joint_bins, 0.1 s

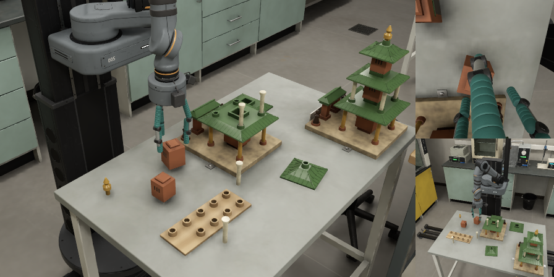R joints -55 87 40 134 -6 8 17, 380 -15 81, -1 -1 -100, -72 -69 1, 80. Torso joints 828. Camera 1225 -765 856, -56 60 -57, 73 68 0

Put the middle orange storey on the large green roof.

127 129 132 126 126 127 130 160 128
